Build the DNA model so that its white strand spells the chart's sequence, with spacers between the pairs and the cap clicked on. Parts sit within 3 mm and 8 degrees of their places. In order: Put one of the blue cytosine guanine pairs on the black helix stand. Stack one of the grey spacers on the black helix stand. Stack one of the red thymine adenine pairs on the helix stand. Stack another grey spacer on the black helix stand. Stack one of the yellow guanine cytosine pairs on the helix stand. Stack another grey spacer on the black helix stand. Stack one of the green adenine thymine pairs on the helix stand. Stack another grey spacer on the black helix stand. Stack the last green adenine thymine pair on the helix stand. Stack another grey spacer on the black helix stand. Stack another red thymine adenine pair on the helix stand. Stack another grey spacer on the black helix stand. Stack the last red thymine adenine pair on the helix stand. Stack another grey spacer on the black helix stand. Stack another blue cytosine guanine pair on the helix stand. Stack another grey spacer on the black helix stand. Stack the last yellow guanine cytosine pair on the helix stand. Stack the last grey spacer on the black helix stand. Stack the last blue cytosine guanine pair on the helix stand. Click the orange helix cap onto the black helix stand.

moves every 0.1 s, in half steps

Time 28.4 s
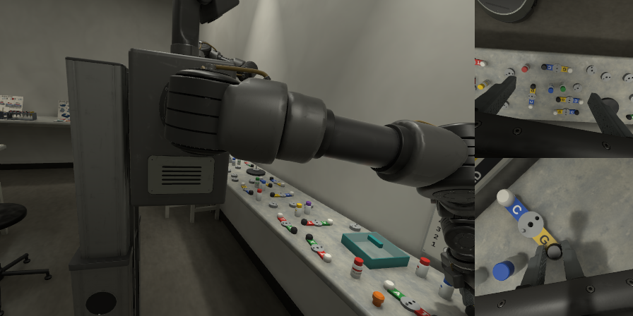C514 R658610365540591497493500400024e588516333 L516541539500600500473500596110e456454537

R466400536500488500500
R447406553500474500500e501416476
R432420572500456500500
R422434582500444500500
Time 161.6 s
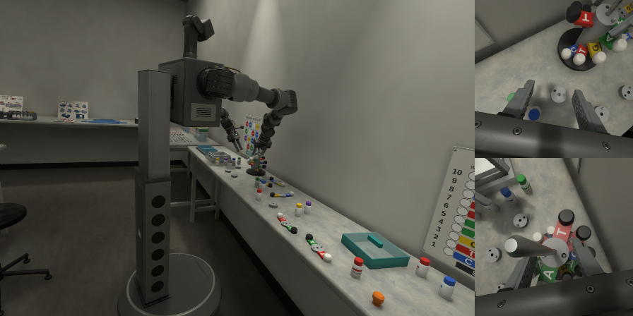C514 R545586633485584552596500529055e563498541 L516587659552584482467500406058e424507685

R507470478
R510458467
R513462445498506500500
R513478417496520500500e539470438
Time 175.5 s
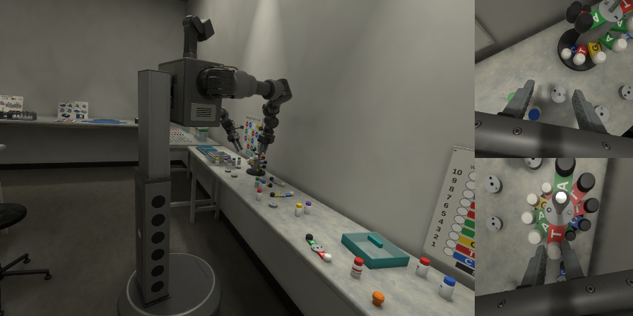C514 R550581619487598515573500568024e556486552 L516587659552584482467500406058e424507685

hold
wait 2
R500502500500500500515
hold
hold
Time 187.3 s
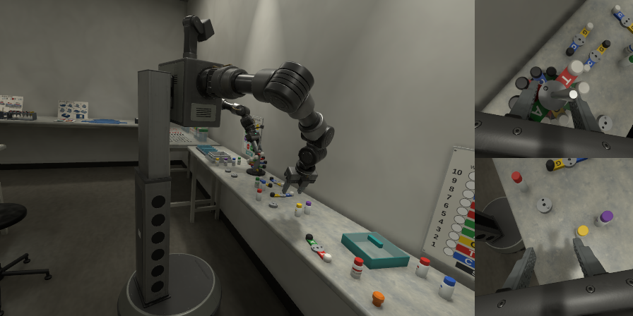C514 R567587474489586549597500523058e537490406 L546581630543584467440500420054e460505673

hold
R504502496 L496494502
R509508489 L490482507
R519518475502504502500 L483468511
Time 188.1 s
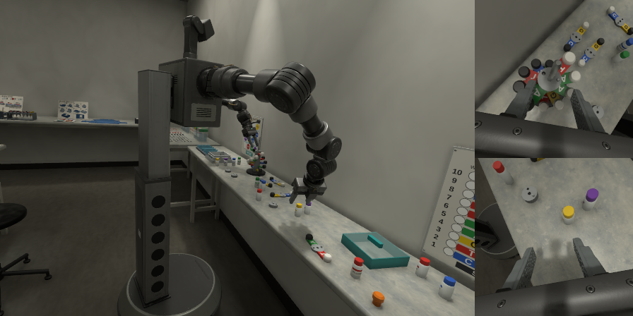C514 R575595463493583556599500512058e538491407 L538573632543585469442500419055e453500678

R535548406522536501500e519504513 L413516441502482504500e467510514
R527542408522534499500 L424526430502482504500
R516532419518528499500 L444528429500484504500
R512524431516524497500 L462524434500486502500
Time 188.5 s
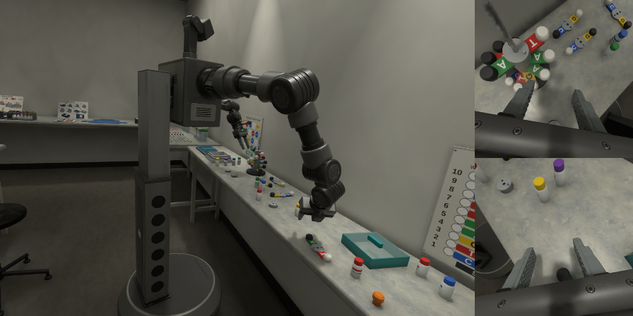C514 R580603446506575566600500491058e542493410 L523576620545586476452500412058e449503679

R509520439514520497500e524558527 L471524440500488502500
R505516448514518497500e513576523 L477524445500490500500
R501512450512516497500 L481520449500492500500
R499510454512514497500 L483520453500492500500
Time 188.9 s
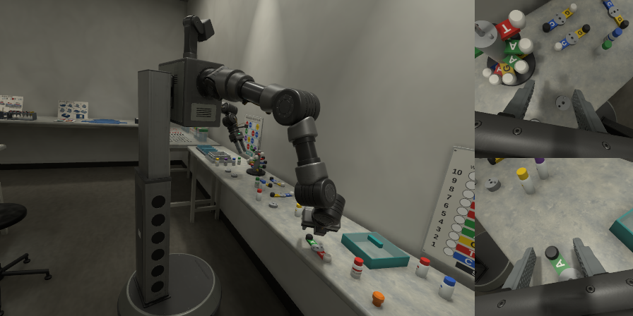C514 R582606435515569571598500479058e545505414 L519580610546586479459500409058e454508676

R502508458512514497500 L483520451500492502500
R504508466510510497500 L486520457500492502500
R500506466506506498500e436600502 L488518461
R500504468502504498500 L486518467500496500500
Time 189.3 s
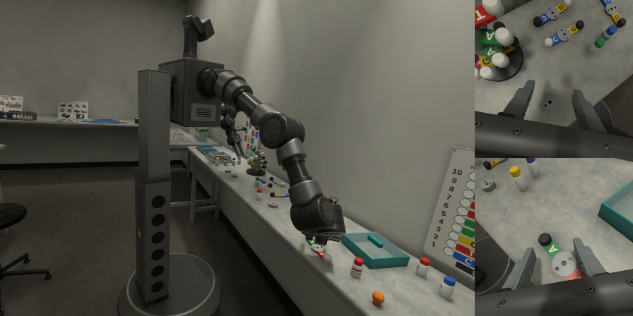C514 R582608428520565573597500474058e536523415 L516584601546587481463500407058e460512671

R498502464 L486518471
R502498470502504498500 L487514477
R503498478 L491512484
hold
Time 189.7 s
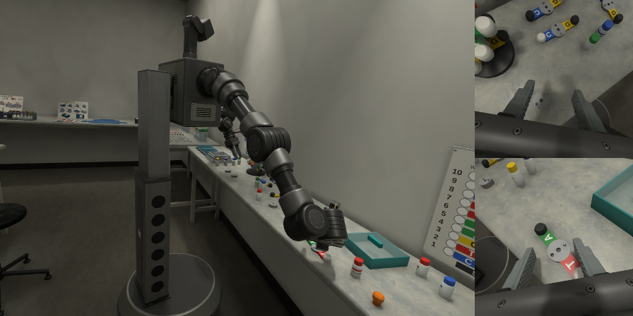C514 R582608422522564573596500472058e529530414 L514587596547587482464500407058e462516668

hold
hold
hold
R502506506
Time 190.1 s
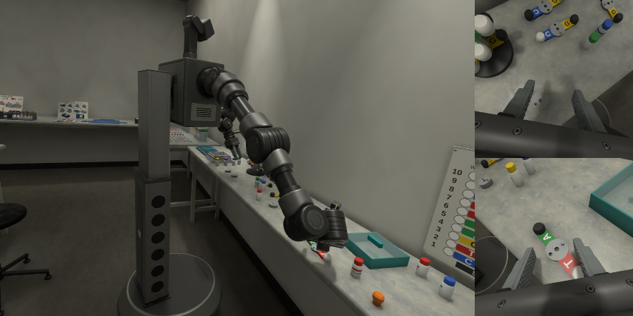C514 R582608422522564573596500472058e529530414 L514587596547587482464500407058e462516668

R507512512
R507524518
R509528520500502500500
R505528514
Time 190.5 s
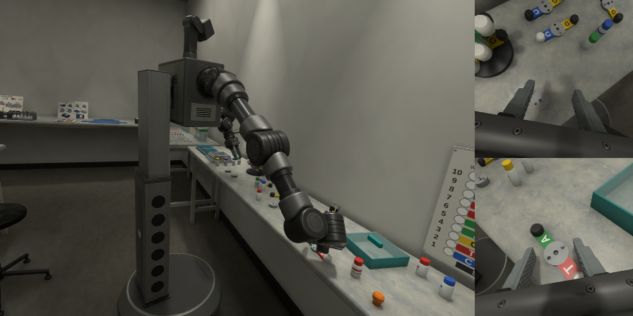C514 R583612425522564574596500471058e529533416 L514587596547587482464500407058e462516668

R502522508
R500518502
R500512500
R500508500
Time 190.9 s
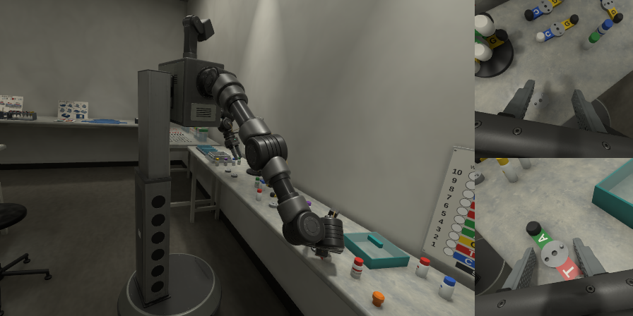C514 R584615426523564573596500471058e529536418 L514587596547587482464500407058e462516668

hold
hold
R500498500500500500478
hold
R498500500
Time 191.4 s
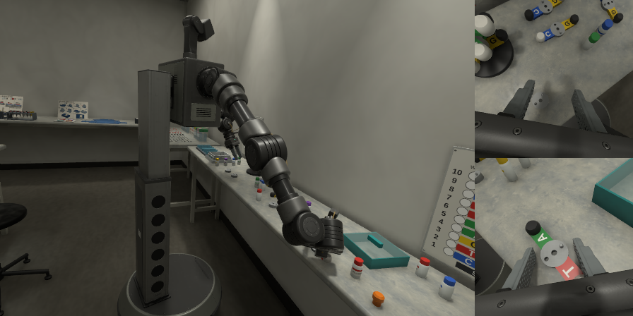C514 R584616426523564573596500471052e528537418 L514587596547587482464500407058e462516668

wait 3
R500500500500500500495
hold
hold
R500488500
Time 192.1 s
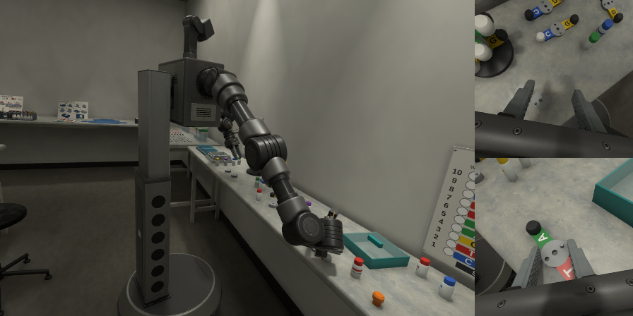C514 R583616426522564573596500471041e528537418 L514587596547587482464500407058e462516668

R500478500
R500476504e508486496
R497482512e506500504
R497486518500498500500
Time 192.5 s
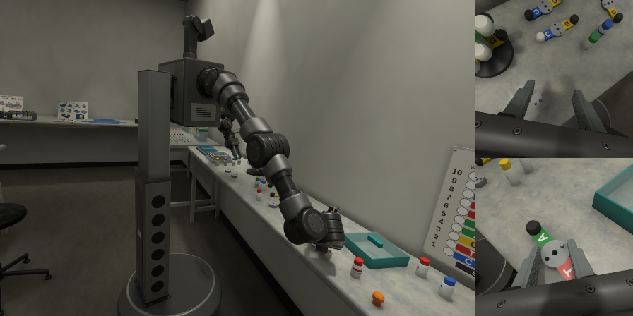C514 R583612427523564573596500471041e530535417 L514587596547587482464500407058e462516668

R497488520e507506510
R500488528502496500500e518490507
R500488532504496500500e540460500
R495488522502498500500e558428497
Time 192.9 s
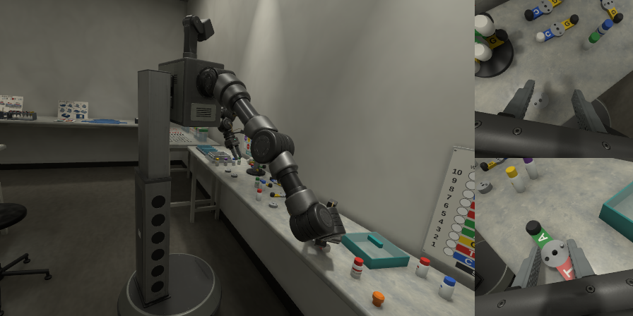C514 R584610432521563575596500473041e533533418 L514587596547587482464500407058e462516668

R491486519e568416502
R489486521496500502500e566416506
R490484529496498502500e556422507
R488484535e540424500
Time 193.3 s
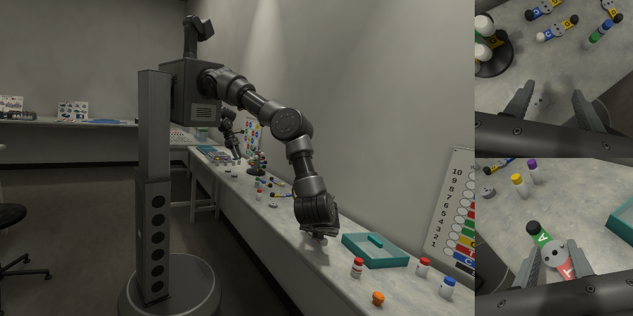C514 R582607437521564574596500473041e545517419 L514587596547587482464500407058e463516668

R488486537498496500500e524432493
R490484545500494500500e507430484
R487480563500492500500e492422470
R483474583500490502500e476418459
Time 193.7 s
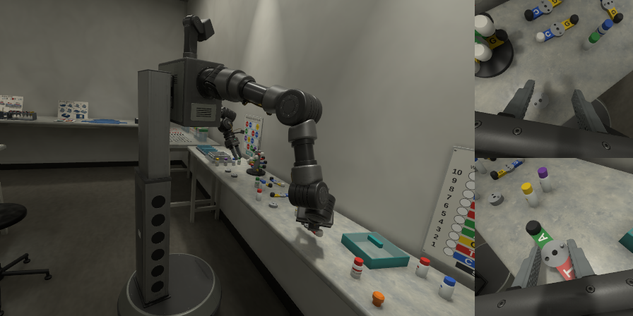C514 R580604446519565574597499476041e548503416 L514587596547587482464500407058e462516668

R476468604500488502500e462430458
R472462616500484502500
R473462622500482500500
R475462622500482500500
